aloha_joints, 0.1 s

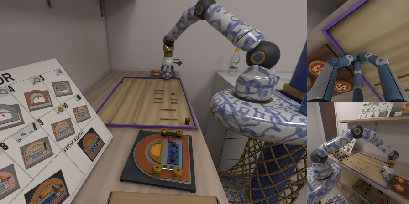R joints 44 51 -12 75 11 54 -89, 416 -443 23, 0 0 -100, 86 51 0, 9, tips 0 -12 146, 11 7 146, -11 6 146. Torso joints 549. Base. Camera 451 669 348, 5 -90 -42, -100 -6 1
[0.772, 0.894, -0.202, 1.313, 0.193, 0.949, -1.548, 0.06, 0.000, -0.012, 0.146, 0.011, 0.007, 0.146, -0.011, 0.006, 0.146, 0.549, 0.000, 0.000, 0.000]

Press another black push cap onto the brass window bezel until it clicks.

[0.771, 0.876, -0.204, 1.308, 0.188, 0.972, -1.544, 0.00, 0.000, -0.007, 0.143, 0.005, 0.003, 0.142, -0.005, 0.003, 0.143, 0.550, 0.000, 0.000, 0.000]
